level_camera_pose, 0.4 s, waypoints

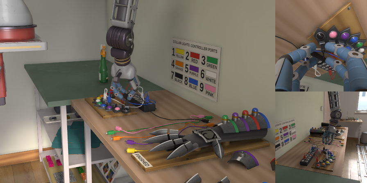R -40 363 1291, 8 92 39, -96 -4 29, 16, tips 18 -17 146, 18 16 146, -18 17 147, -18 -16 147. Base. Camera 451, 0 26 96, 100 -1 0
R490591573508592539404496529016t500500500i500500500m500500500r500500500 B500500500

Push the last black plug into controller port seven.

R495584571519590539432484571017i500501500m500499500
